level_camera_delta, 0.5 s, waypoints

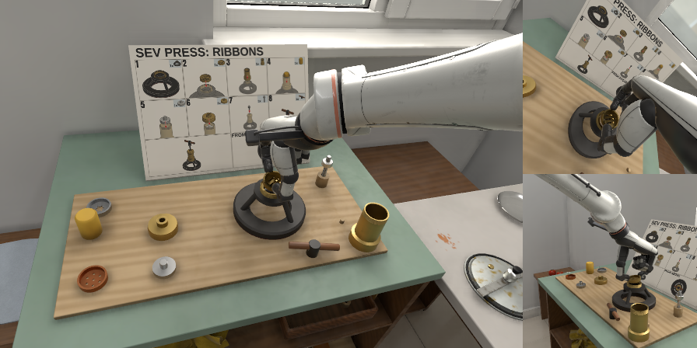R 71 462 508, 0 100 0, -26 1 96, 24, tips 23 35 155, 24 96 156, 9 64 89, -14 61 79, -31 59 72. Camera 559, 7 65 75, 99 -10 0

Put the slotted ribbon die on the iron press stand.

R500500499477500506485t501512496i501489496m500500500r500500500l501500500
